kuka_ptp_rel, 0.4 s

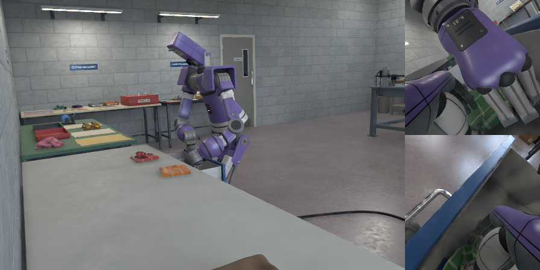R joints 45 -2 -77 83 -156 76 163, 241 140 669, 2 -39 -92, -4 92 -40, 28, tips 15 25 124, 21 68 125, 4 69 125, -13 69 121. L joints 23 35 -24 79 -79 65 76, 324 144 670, 2 -39 -92, -5 92 -39, 28, tips 15 -25 124, 21 -69 125, 4 -69 125, -12 -69 122. Torso joints 444. Base. Camera 1135 1906 1257, -47 -86 -18, -87 48 -5

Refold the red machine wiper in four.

R: PTP_REL {A1 1.06, A2 -0.24, A3 -0.97, A4 0.17, A5 1.26, A6 -1.56, A7 0.97}
R: GRIP(28.4)
L: PTP_REL {A1 -0.06, A2 1.68, A3 -0.15, A4 1.80, A5 -1.12, A6 -0.31, A7 2.44}
